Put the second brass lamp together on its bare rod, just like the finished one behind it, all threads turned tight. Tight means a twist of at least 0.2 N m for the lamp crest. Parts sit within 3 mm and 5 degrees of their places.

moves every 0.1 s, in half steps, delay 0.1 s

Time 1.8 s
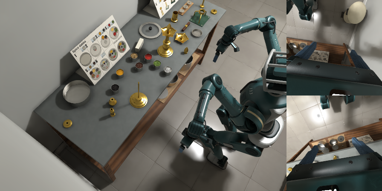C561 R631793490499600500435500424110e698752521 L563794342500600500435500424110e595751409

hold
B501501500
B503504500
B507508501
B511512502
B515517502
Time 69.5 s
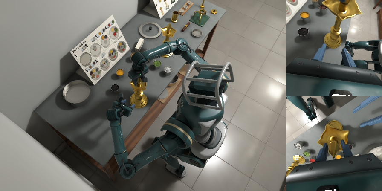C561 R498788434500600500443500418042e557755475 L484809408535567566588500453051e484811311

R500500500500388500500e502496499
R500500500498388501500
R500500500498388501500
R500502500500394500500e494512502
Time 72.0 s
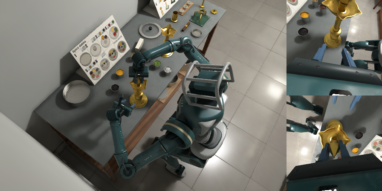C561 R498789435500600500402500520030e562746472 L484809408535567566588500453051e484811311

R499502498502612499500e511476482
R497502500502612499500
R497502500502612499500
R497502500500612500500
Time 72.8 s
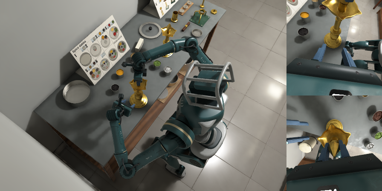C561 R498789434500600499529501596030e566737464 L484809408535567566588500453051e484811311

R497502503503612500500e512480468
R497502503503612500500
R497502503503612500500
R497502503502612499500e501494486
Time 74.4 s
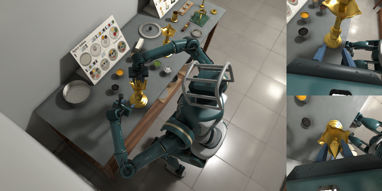C561 R498789434500600500596500527042e567737463 L484809408535567566588500453051e484811311

R500500500498388501500
R500500500500388500500e489518518
R500500500500388500500
R500500500500388500500
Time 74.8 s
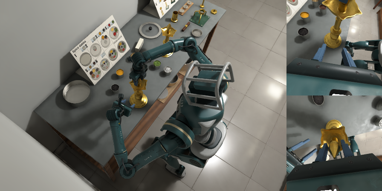C561 R498789434500600500535500594042e564741467 L484809408535567566588500453051e484811311

R500500500498386501500
R499500498498388501500
R499502498500388500500e489518512
R500502500500388500500
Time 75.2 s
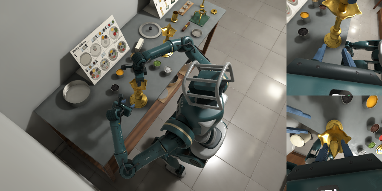C561 R498789434500600500454500589042e562746471 L484809408535567566588500453051e484811311

R500500500499388498500
R500500500499388498500
R500500500498388501500
R502500499498388501500
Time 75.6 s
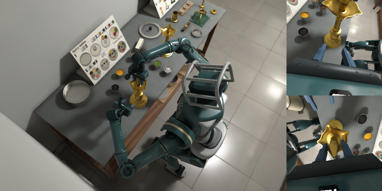C561 R498789434500600500406500535042e559751474 L484809408535567566588500453051e484811311

R500500500500388500500e494514505
R499500498500386500500
R500500500500388500500
R500502500497388500500e493514504
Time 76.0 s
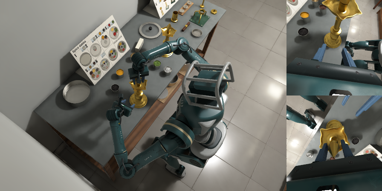C561 R498789434500600500416500445042e557754475 L484809408535567566588500453051e484811311

R500500500497388500500e500500500
R500500500500386500500
R502500499500388500500e500502500
R500502500500388500500e502498499
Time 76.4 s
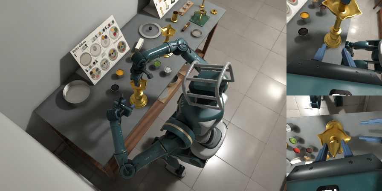C561 R498789434501600500475500403042e557755475 L484809408535567566588500453051e484811311

R500498500498388501500
R500500500498394501500
R500500500500434500500
R500500500500476500500
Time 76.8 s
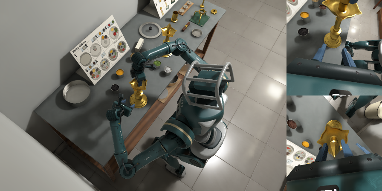C561 R498789434500600500543499409042e556757475 L484809409535567566588500453051e484811311

hold
R500500500500500500477
R500500500
hold
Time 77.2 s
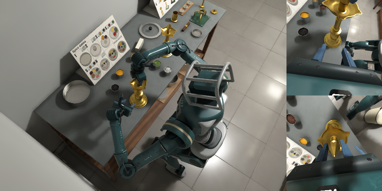C561 R498789434500600499544499410031e556757475 L484809408535567566588500453051e484811311

hold
hold
hold
R500500500500546500500
R500500500502594499500e510482497
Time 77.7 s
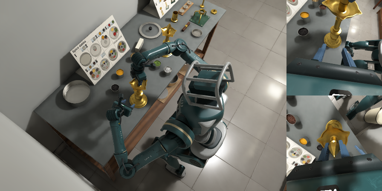C561 R498789434500600499533499405030e556757475 L484809408535567566588500453051e484811311

R500500500502612499500
R500500500502612499500
R500500500502612499500
R500500500502612499500e511476491
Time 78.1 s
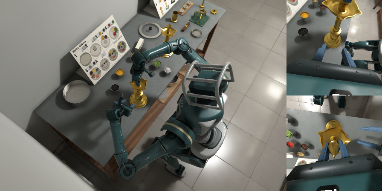C561 R498789434500600499452499412030e558753475 L484809409535567566588500453051e484811311

R500500500502612499500
R500500500503612497500
R500500500503614497500
R500500500502614499500
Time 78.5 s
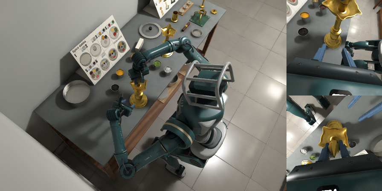C561 R498789435500600499401500487030e561748473 L484809408535567566588500453051e484811311

R499500498502612499500e511476482
R499500498502612499500
R499500498502612499500
R497500500500612500500e510478481
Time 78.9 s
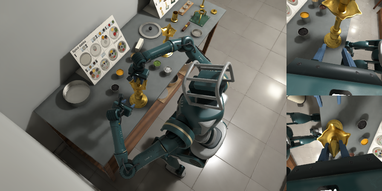C561 R498789434500600500424500565030e563743470 L484809408535567566588500453051e484811311

R497500500500612500500
R497500500500612500500
R497500500502614499500e510478475
R497500500502614499500
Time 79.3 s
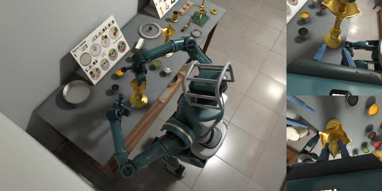C561 R498789434500600499486501599030e566739466 L484809408535567566588500453051e484811311

R496500501503612500500
R497502503503612500500e512480468
R497502503503612500500
R497500503503612500500
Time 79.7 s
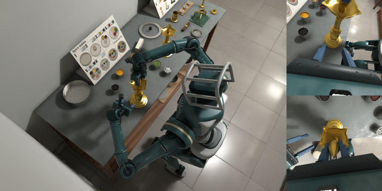C561 R498789434500600499572501570030e568734460 L484809408535567566588500453051e484811311

R497500503502612499500e502492480
R497500503503612497500e498500494
R498500504503614497500e494502500
R498500504502614499500e496502498
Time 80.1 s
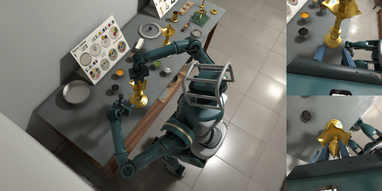C561 R498789434500600500600500494030e569733458 L484809408535567566588500453051e484811311

R498500504502612499500e497502497
R498500504502604499512
R500500503500568497500
R500500500499518498500
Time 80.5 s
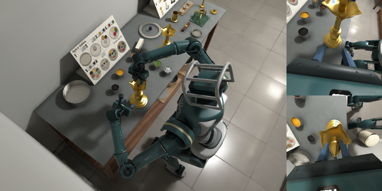C561 R498789434500600500579500439042e569732456 L484809408535567566588500453051e484811311

R500502500500458500500
R500502500500412500500
R500502500500390500500
R500500500498388501500
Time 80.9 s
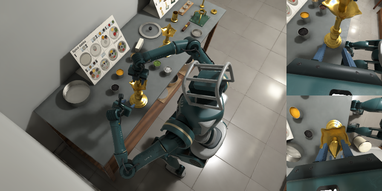C561 R498789434500600500599500486042e568735460 L484809408535567566588500453051e484811311

R500500500498388501500
R500500500500388500500
R500500500500388500500e489518518
R500500500499388498500
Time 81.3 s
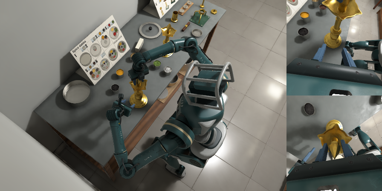C561 R498789434500600500570500572042e565739466 L484809408535567566588500453051e484811311

R500500500500388500500
R500500500498388501500
R502500499498386501500
R500500500500388500500
